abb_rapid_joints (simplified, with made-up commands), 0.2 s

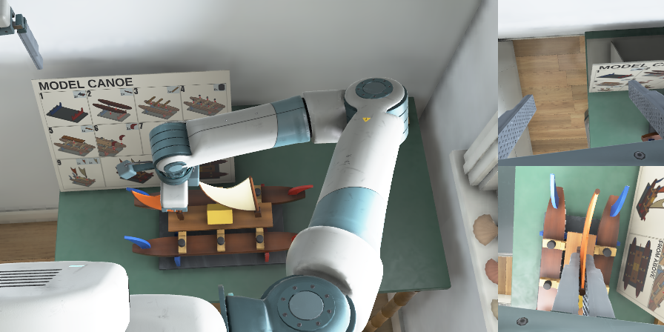R joints 67 31 -97 121 61 -80 9, 443 -79 193, 2 8 -100, 99 -11 1, 6. L joints 74 30 -67 78 73 -101 44, 711 218 359, 0 0 -100, 0 -100 0, 128. Torso joints 900. Base. Camera -23 -158 1362, 41 -6 -91, -15 -99 0
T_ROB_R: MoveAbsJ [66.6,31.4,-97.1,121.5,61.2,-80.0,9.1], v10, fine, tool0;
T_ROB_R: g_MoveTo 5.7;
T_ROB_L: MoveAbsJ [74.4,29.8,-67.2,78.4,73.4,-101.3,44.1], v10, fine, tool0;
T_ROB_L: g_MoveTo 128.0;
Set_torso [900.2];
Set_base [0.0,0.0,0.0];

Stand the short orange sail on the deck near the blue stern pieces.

T_ROB_R: MoveAbsJ [65.8,31.1,-97.5,120.5,60.4,-79.5,8.7], v20, fine, tool0;
T_ROB_R: g_MoveTo 0.0;
Set_base [0.0,-0.1,0.0];
